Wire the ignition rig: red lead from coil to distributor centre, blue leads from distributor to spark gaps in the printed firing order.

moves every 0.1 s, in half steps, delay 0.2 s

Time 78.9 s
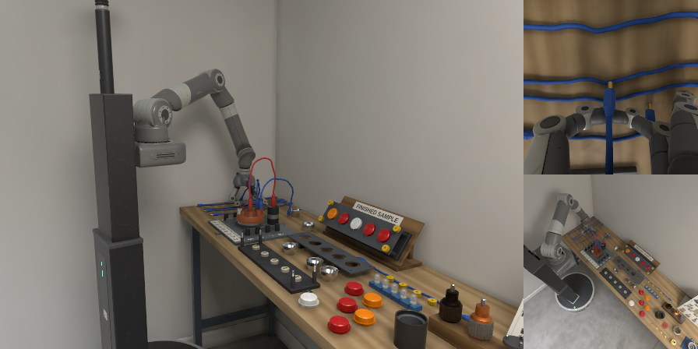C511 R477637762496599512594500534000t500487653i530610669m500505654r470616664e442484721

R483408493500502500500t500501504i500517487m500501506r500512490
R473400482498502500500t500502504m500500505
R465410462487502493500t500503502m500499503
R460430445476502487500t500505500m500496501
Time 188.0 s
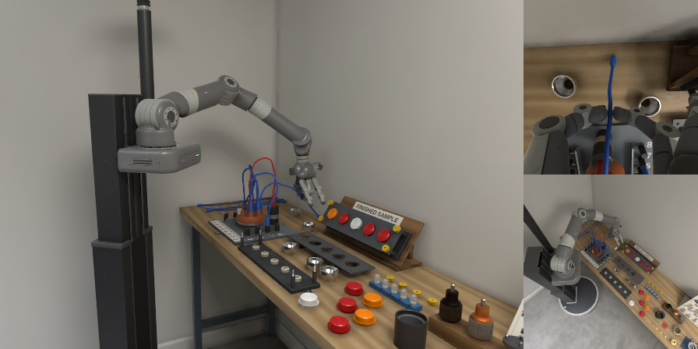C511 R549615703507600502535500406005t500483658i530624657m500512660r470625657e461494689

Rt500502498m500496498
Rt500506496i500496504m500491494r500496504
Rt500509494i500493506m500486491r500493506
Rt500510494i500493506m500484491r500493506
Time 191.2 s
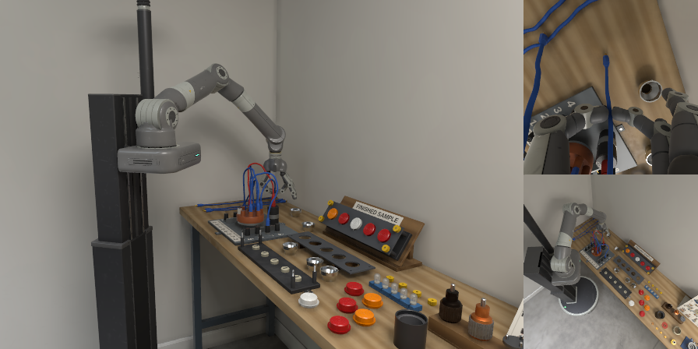C511 R516615731500600506600500493002t500485658i530594676m500511660r470594677e449482691

R497530524496492499500t500517490i500504498m500473482r500503498
R496538528494492499500t500520487i500502499m500469477r500502499
R498536528492492500500
R498534528492492500500t500513492i500507497m500478485r500507496
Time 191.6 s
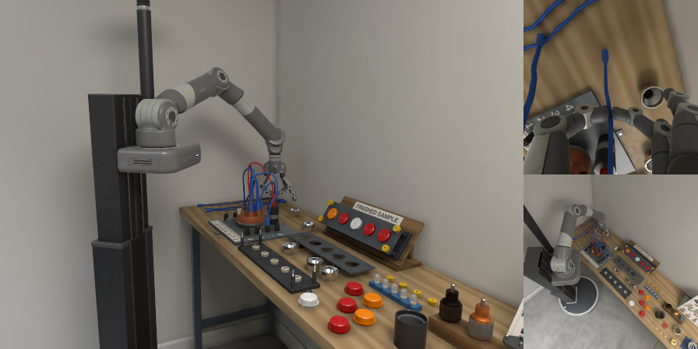C511 R516619734500600504600500497001t500485657i530596675m500510660r470596676e449486692

R498534528494492499500t500501498i500519489m500496496r500518489
R496536530494492499500t500492501i500521487m500509500r500523485
R496538532494492499500t500491501i500519486m500512501
R496538532492492500500t500491502i500512490m500512502r500511492
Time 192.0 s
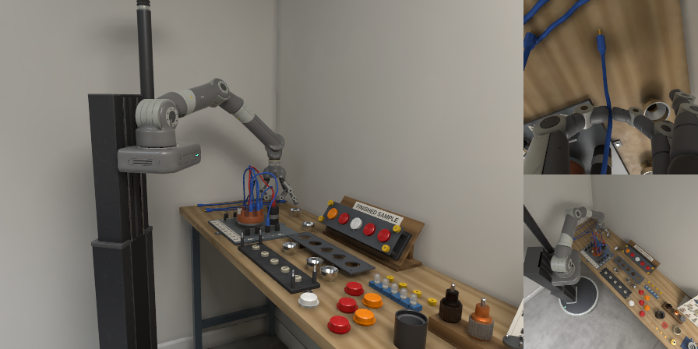C511 R516627739500600499600500503003t500485656i530608669m500511659r470608669e450497696

R497534526492492500500t500495501i500507494m500507501r500507495
R500518512t500498500m500501500
R502504502m500499500
Rt500501500
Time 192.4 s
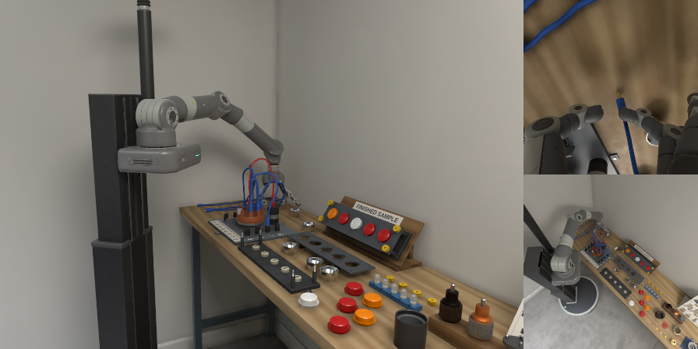C511 R515634745500600493600500509023t500476658i530624657m500523660r470624658e450510698

hold
hold
hold
hold
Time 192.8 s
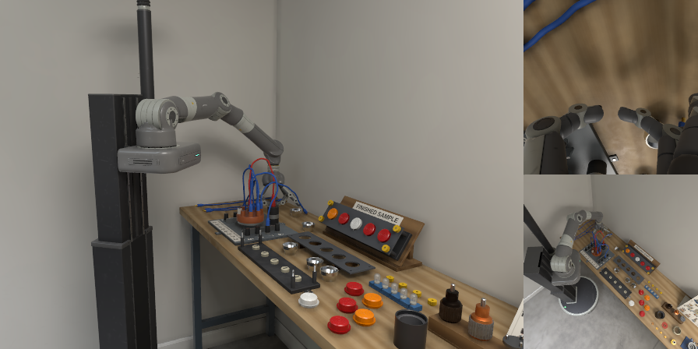C511 R515634745500600493600500509022t500477658i530625657m500522660r470625657e450511698

hold
hold
hold
R500498500500498500500
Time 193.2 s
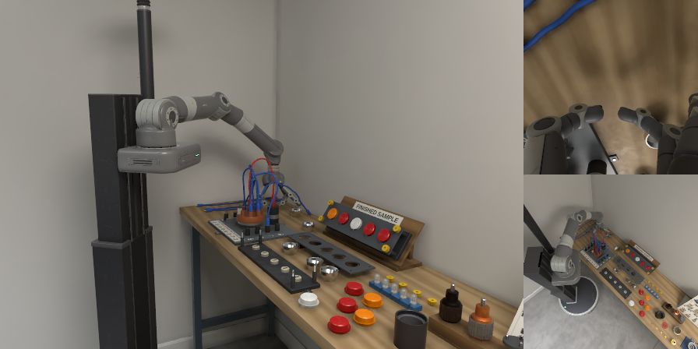C511 R515634745500600493600500509021t500477658i530625657m500521660r470625657e450511698

R502486500500488498500
R504472499498476498500e489480504
R504458499498466498500
R508448500498456498500
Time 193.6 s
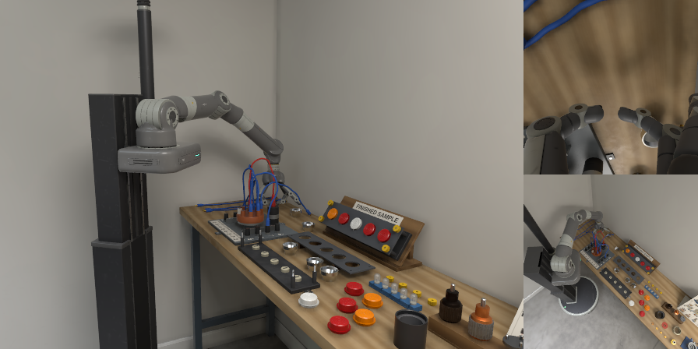C511 R515632746502600493599499515021t500477658i530625657m500521660r470625657e450510698

R515444499497448495500
R519446496495442495500
R523454496497440495500
R530464494497440495500
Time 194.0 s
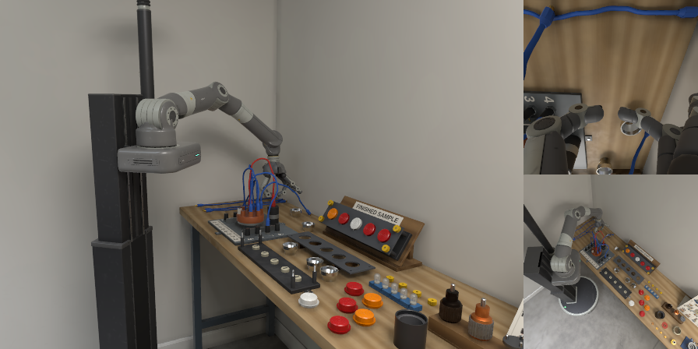C511 R518621745507600493587497549021t500477658i530625657m500521660r470625657e448500697

R533472490497440495500
R535476489497440495500
R539480487497440493500
R542486484497442493500
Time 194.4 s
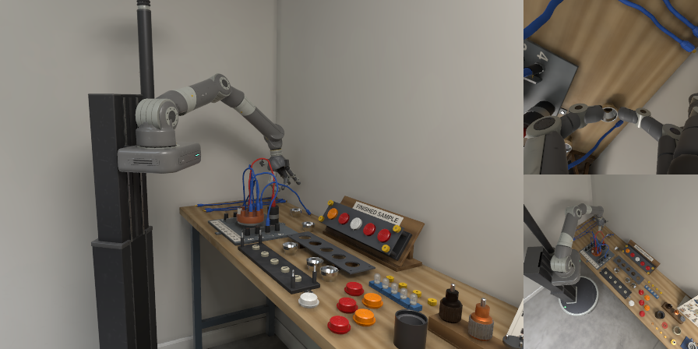C511 R525613744514599496554496584021t500477658i530625657m500521660r470625657e451492694

R542494482497442495500
R547502479497440495500e536494474
R550510473497440495500
R553518470497440495500
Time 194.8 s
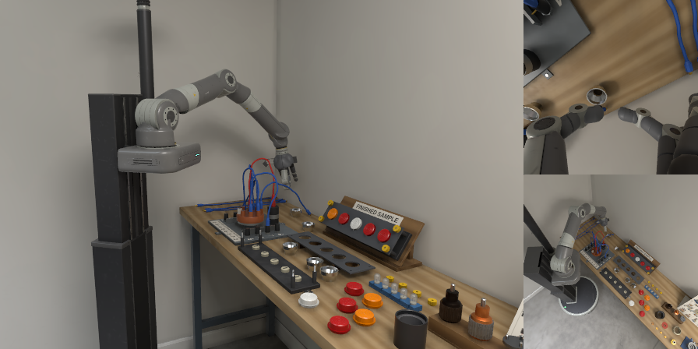C511 R534611741518598502511496599021t500477658i530625657m500521660r470625657e458487688

R560534467497444493500
R564554466499450496500
R556568474500466498500
R544572482500482498500
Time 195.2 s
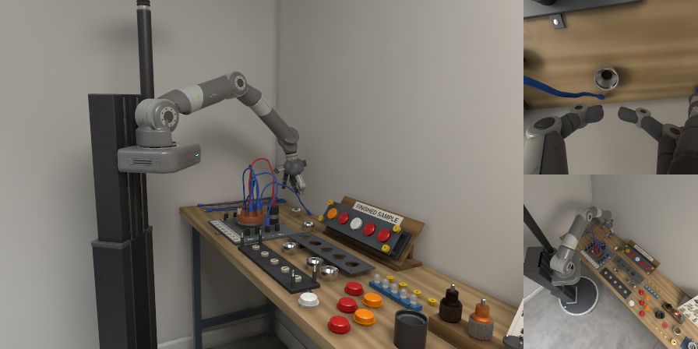C511 R547617734520598507467500594021t500477658i530625657m500521660r470625657e469489681

R526562491
R515544499
R506522499
R500506498
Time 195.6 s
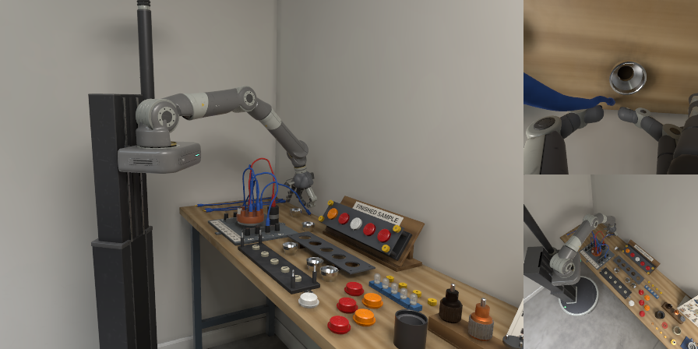C511 R555631731519598510455500589021t500477658i530624657m500521660r470625657e479503676

R500498500
hold
R500500500
R500500500500498500500
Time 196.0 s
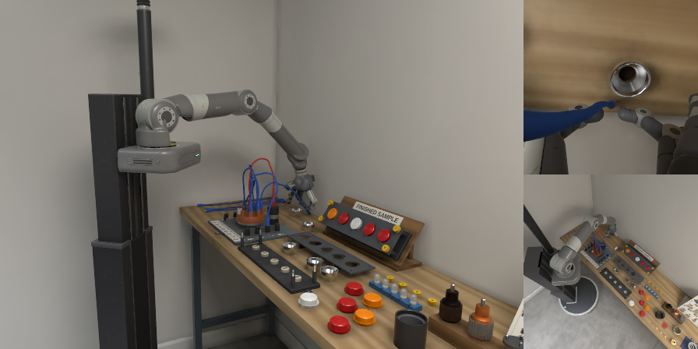C511 R556633731520597510455500589021t500477658i530624657m500521660r470625657e479506676

hold
hold
R502510500
R504522503
R504526503
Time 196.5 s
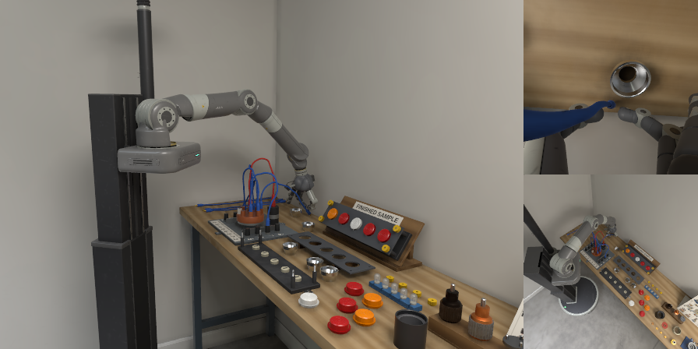C511 R556633731520597510454500589021t500477658i530624657m500521660r470625657e479507676

R504522501
R502514498
R502508498t500503500m500496500
R502502502t500504500m500495500
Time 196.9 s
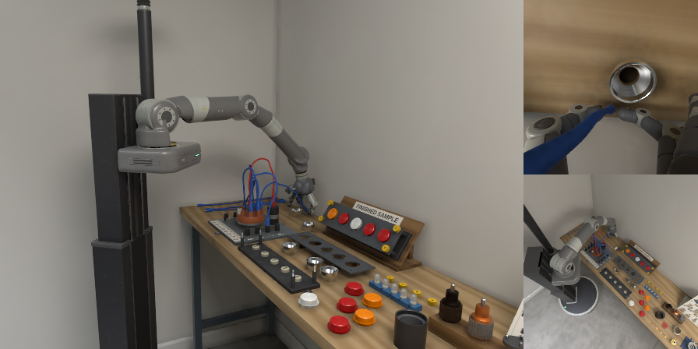C511 R557638732520598510454500589021t500477658i530624657m500521660r470625657e480512676

R500502502t500504500m500495500
Rt500504500m500495500
Rt500499500m500499500
Rt500505496i500497503m500488493r500498502
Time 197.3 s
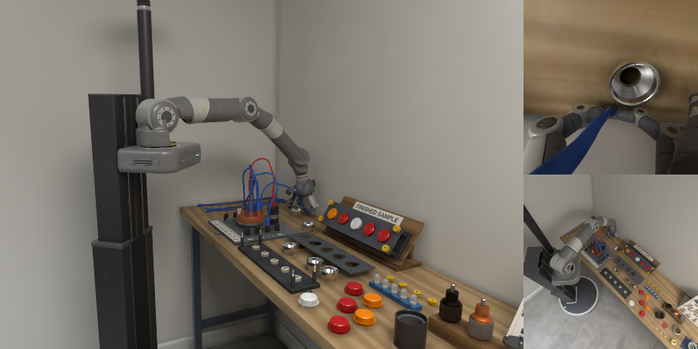C511 R557639732520597510454500589014t500480658i530624657m500518660r470625657e480514676

Rt500512492i500493506m500477485r500494505
Rt500518488i500493506m500471479r500492507
Rt500516491i500492506m500473481r500492506
Rt500517492i500492506m500471481r500492506
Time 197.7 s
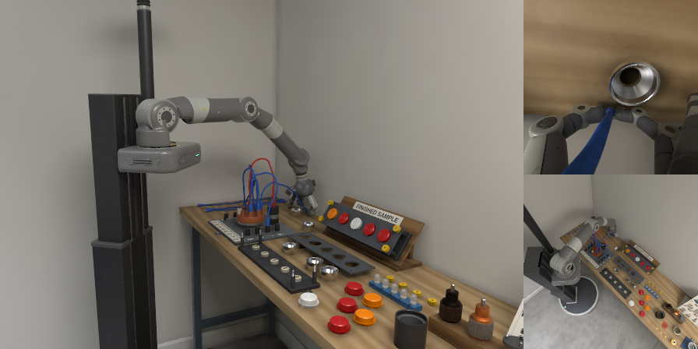C511 R557639732520597510454500589009t500482656i530622659m500514659r470623659e480514676

R498490498500502500500i500492506m500471480r500492506
R497476495i500492505r500492505
R494458491500502500500i500492505r500492505
R489442485502504500500i500492505r500494504
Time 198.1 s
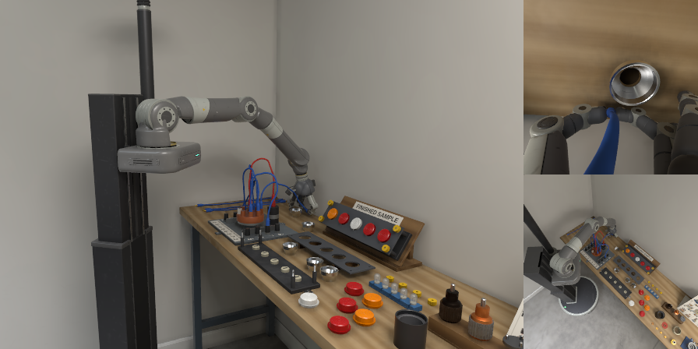C511 R557639732520597510455500589008t500483656i530612667m500515660r470613667e480513676

R491440464504510501500i500492505m500470478r500493504
R498448430506518501500i500493504
R509468406507524504500r500497501e513430458
R516492397509526504500r500497501e522456451
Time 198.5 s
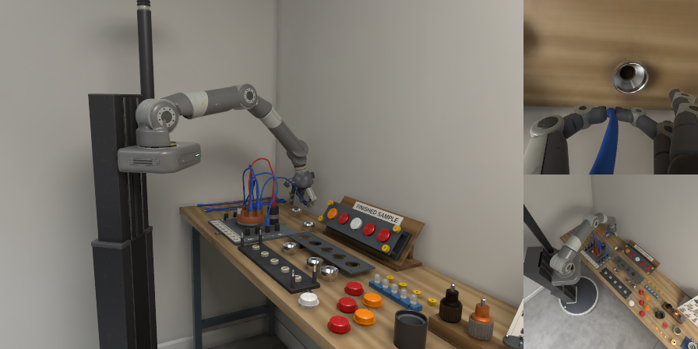C511 R555628727521597511459498591008t500483656i530603673m500515660r470604672e479498674

R522514398509526504500i500498501r500497501
R527528405507524504500r500496502
R525540423505518503500r500496502
R521550445504510503500
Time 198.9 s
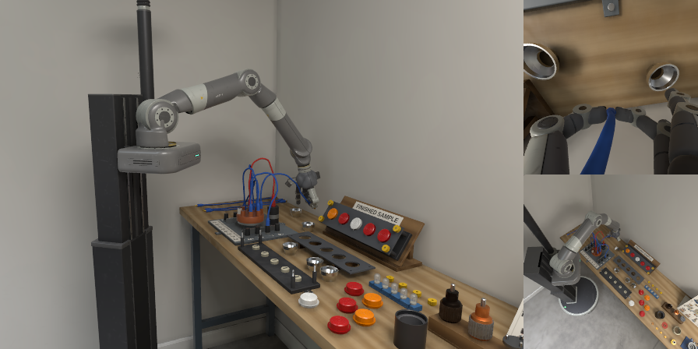C511 R559625706521597514477491597008t500483656i530598675m500515660r470599674e484487663

R515548466502504500500
R511536478
R507520487
hold
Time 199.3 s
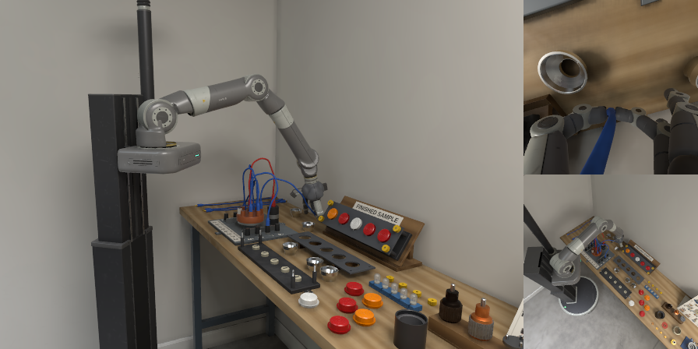C511 R563634693520597515486488598008t500483656i530598676m500515660r470596676e491493655

R500500500
hold
hold
R500504500
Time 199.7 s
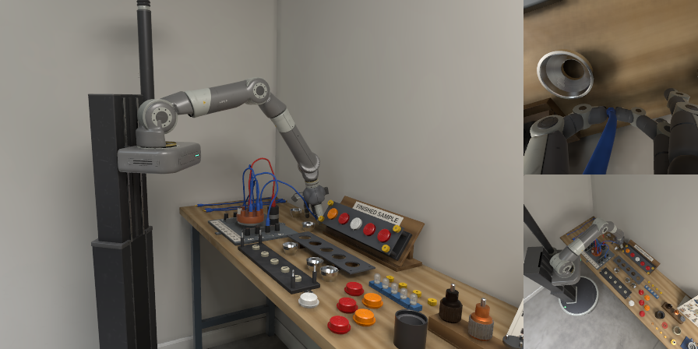C511 R564638691521597515487488598008t500483656i530598676m500515660r470595676e492495654

R500508500
R500510500500500502500
R500508500499500504500
R500506500498500508500
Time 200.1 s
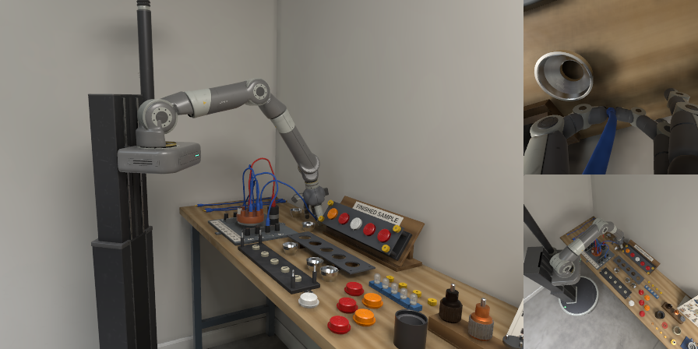C511 R564639691520597515487488598008t500483656i530598676m500515660r470595676e492496654

R500506500500500512500
R500510498499500514500
R500510498500500512500
R498510500498500508500t500515493i500499500m500470477r500499500
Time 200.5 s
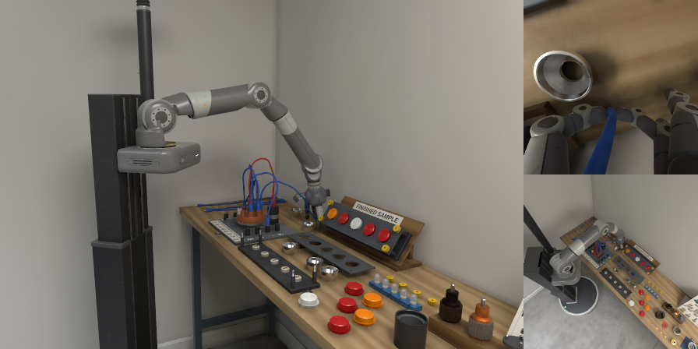C511 R564640691514598514487488598008t500483656i530598676m500515660r470595676e493499653

hold
hold
R498512498501500506500i500498501
R498514498500500510500
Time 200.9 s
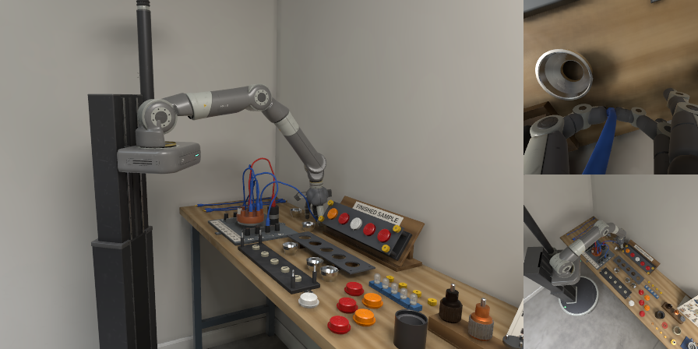C511 R564640691510599513488488599008t500483655i530596676m500515660r470594676e494502653

R498516500500500512500
R498518500500500512500
R500512500500500512500
R498506498502500513500
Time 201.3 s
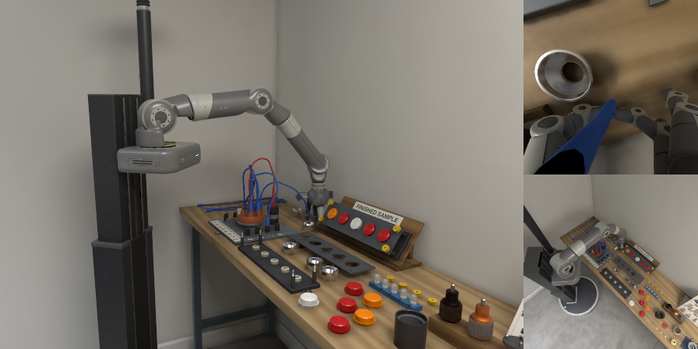C511 R564641691504599513489487599008t500482657i530595677m500514658r470594676e495505652

R498508498502500513500t500517491m500472480
R498510498500500512500
hold
R498510498499500504500
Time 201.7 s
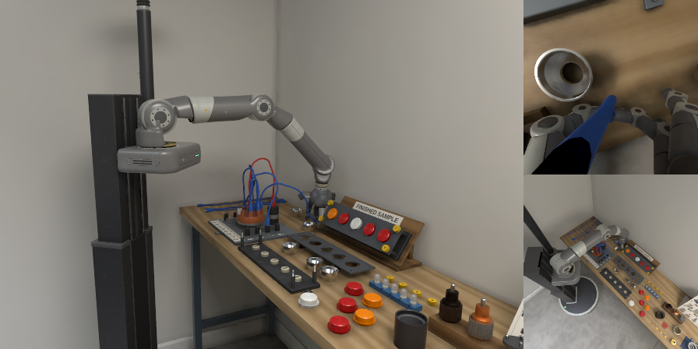C511 R564642691496599514490486598007t500483656i530595677m500513657r470594676e496511650

hold
hold
hold
Rm500472482
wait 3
R496494497498504502500
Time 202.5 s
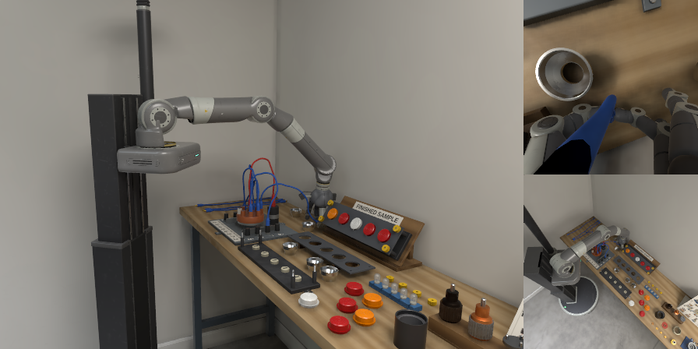C511 R564642691495599514490486599007t500483656i530595677m500513657r470594676e497513650

R495476497496510499500
R495452497493518495500
R491432494491524492500
R480428486488534487500
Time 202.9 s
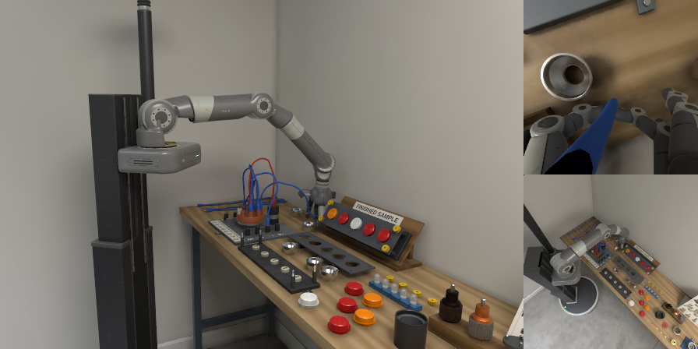C511 R563638691496599512496488599008t500482657i530595677m500514658r470594676e496509651

R472434476485542485500e440406557
R465440471483548482500e427418567
R460448464481548482500
R456464455483544484500
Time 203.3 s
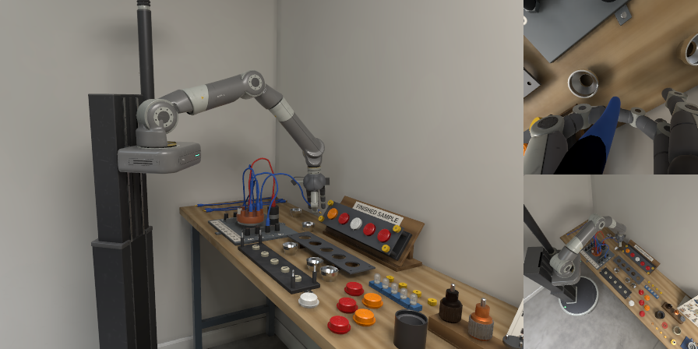C511 R559623687509600502523496597008t500482657i530595677m500514658r470594676e487489659

R457476451484538487500
R463484458486530489500
R472488468489522492500
R485494483495512495500
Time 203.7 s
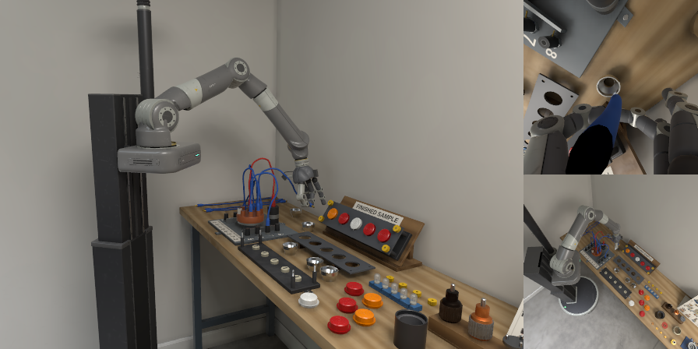C511 R550616677518597486553502585008t500482657i530595677m500514658r470594676e472477672

R495500493
hold
R498502500498500500500t500516491i500499500m500474483
Rt500513493i500497501m500478487r500497501
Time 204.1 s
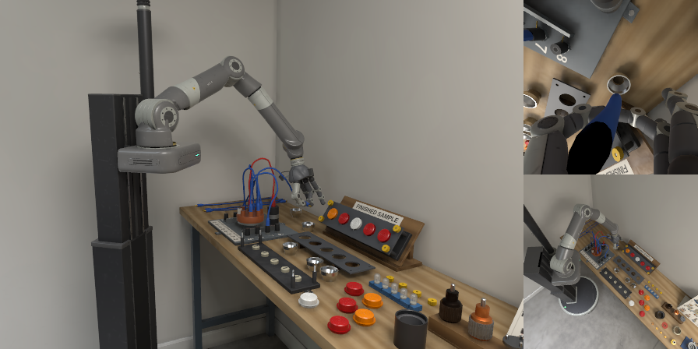C511 R547615673520596482560503580008t500482657i530595677m500514658r470594676e467476676

Rt500510495i500495502m500483491r500494502
Rt500507497i500497501m500487494r500496502
R500498498502500500500i500499500r500500501
R493494493507506507500i500502499m500487493r500503499
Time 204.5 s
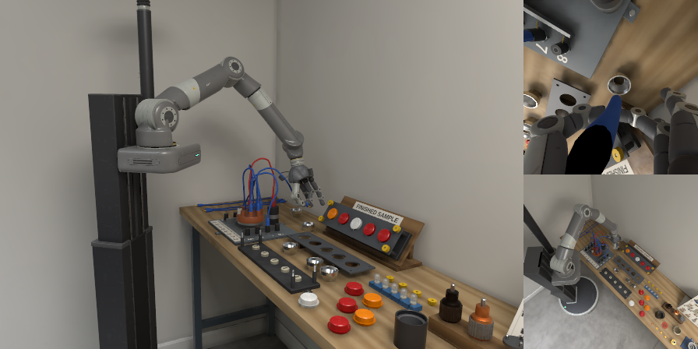C511 R547615673520596481560503580008t500482657i530591678m500514659r470591678e466476676

R487490483514512513500i500503499
R481486472523520519500t500509495i500503499m500486492r500502499
R474484466529526526500t500511494m500483490r500502499
R469482461535530529500t500513492m500480488
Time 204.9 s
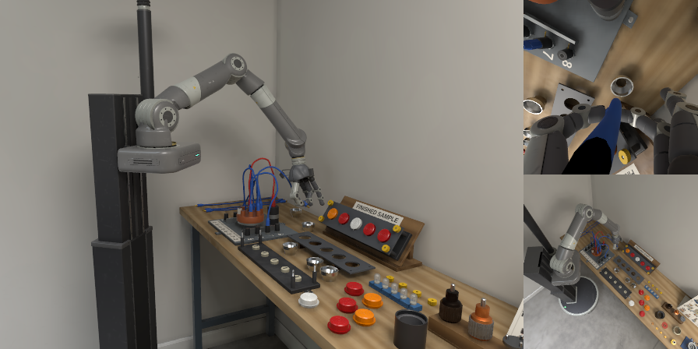C511 R545613671513598487565502576009t500482658i530593677m500514659r470592677e469473672

R463484458537534530500t500515491i500501499m500477486e548470391
R458486457539538528500t500517489m500475483e543476388
R454490456542540527500t500518488m500472481e538482381
R450494453542542523500e531486376
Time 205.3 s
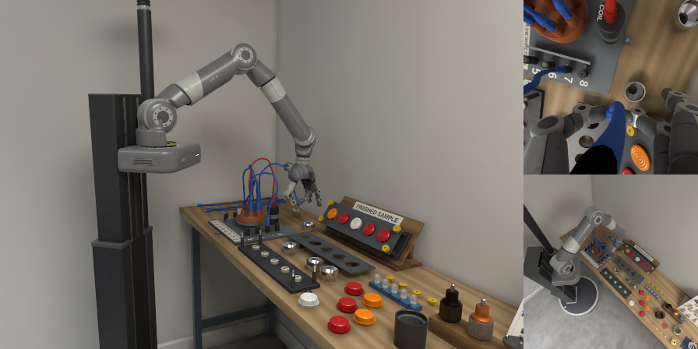C511 R537610663492599512581500558008t500482657i530594677m500513659r470594676e480466650

R448498453543544519500e523490372
R446504455540546512500e517496383
R445510458539548508500e512504390
R442516462538550505500e511514382
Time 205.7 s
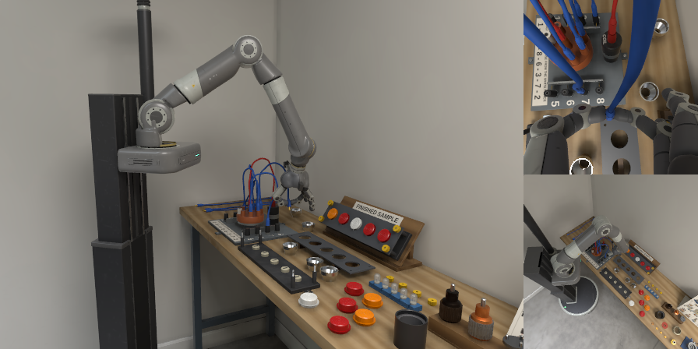C511 R528609655486590541594499533008t500482657i530594676m500514659r470594676e486462624

R438520463534550503500e509526375
R433526477523544498500e504528397
R428530492511536496500e502528427
R425534506503528496500e509532457
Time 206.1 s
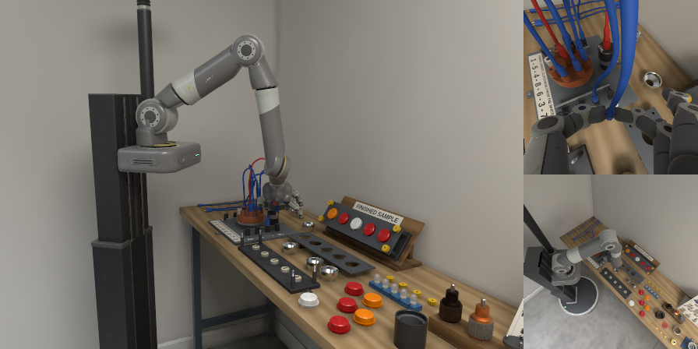C511 R514612646507573568600499492008t500482657i530594676m500514659r470594676e488464599

R430538523496518497500e521536496
R444538536495510497500
R470532539
R490522531
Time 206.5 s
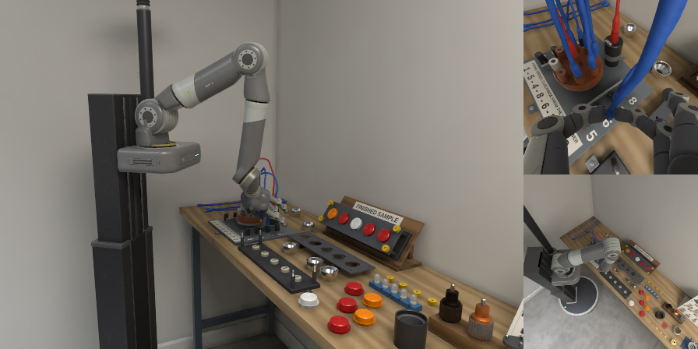C511 R499620649521572566596496474008t500482657i530594676m500514659r470594676e491471590

R499510514498500500500
R499502504
hold
hold
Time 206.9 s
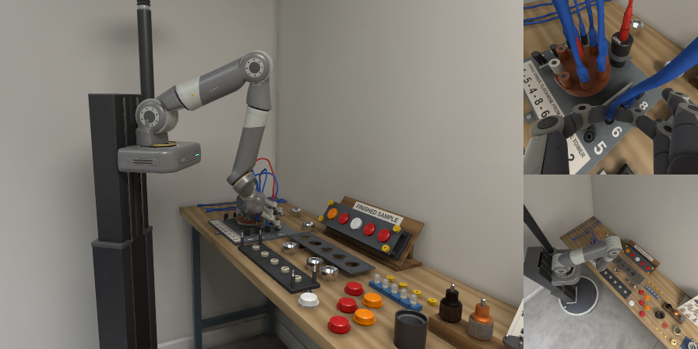C511 R497624655522573565596495472008t500482657i530594676m500514659r470594676e495477596

hold
hold
hold
R503504496501500504500
R505508493502502509500
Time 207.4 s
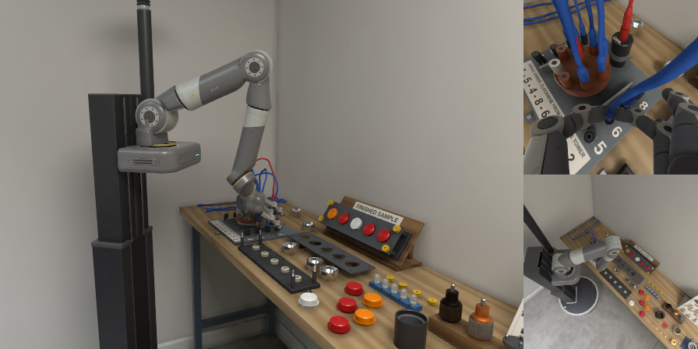C511 R497624655522573565596495473008t500482657i530594676m500514659r470594676e495476596

R503508495
R500508498t500518488m500473482
R501506504
R501506506
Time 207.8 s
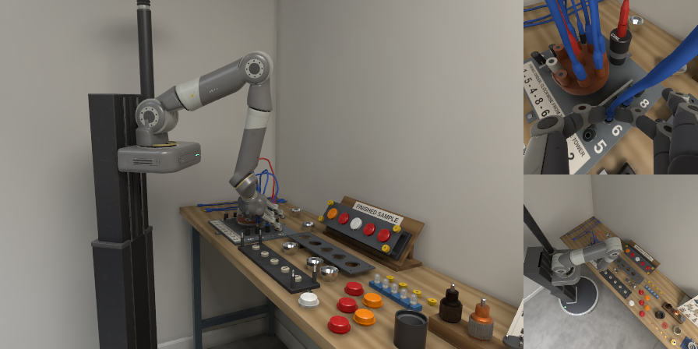C511 R497625654520573565596499472008t500482657i530594676m500514659r470594676e495477594

R500504502
R499504496
R497506493
R497506493
